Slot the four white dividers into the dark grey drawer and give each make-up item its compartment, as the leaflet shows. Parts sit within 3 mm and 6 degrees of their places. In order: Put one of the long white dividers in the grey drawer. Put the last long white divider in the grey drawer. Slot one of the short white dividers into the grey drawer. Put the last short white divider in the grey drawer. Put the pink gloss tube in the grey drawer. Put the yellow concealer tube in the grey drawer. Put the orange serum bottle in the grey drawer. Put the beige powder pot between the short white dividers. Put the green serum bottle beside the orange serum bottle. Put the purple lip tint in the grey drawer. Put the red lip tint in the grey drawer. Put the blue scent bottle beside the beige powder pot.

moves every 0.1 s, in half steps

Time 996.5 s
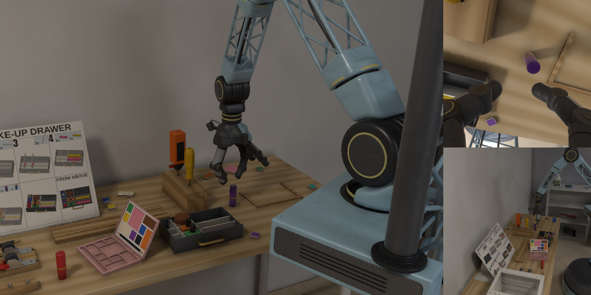C521 R512667621503600502573497568039t500468676i530625657m500530678r470625657e534501561

R518506539
R509508522
R504512507
R501510501
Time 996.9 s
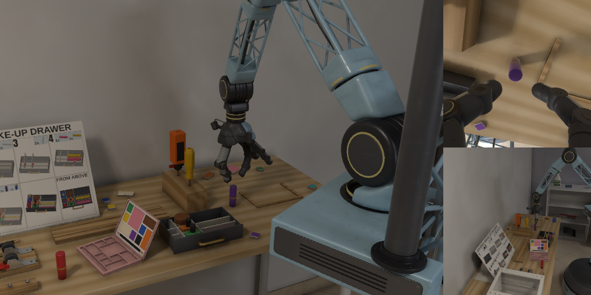C521 R515669627503600502573497568039t500468676i530625657m500530678r470625657e535504565

hold
hold
hold
R496512502
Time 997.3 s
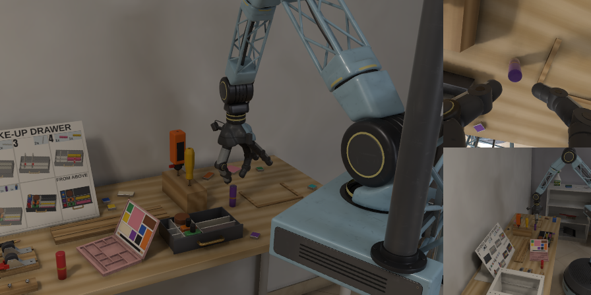C521 R515669627503600502573496568039t500468676i530625657m500530678r470625657e535504565

R493526502
R493534502
R496534502t500502500m500498500
R499532501t500505500m500495500e498518520
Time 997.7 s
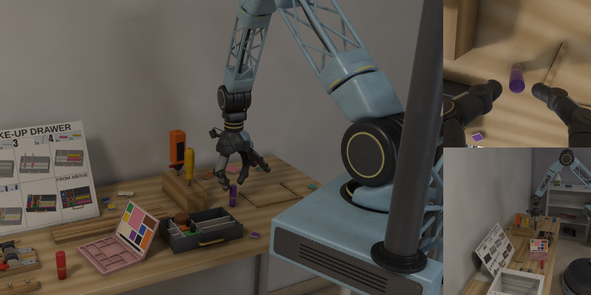C521 R513676627503600502573496568038t500468676i530625657m500529678r470625657e532508568

R500530500t500509500m500491500
R500522500t500511500m500489500
R499512499501500501500t500512500m500489500
R501506499t500503499i500499502m500495499r500498501
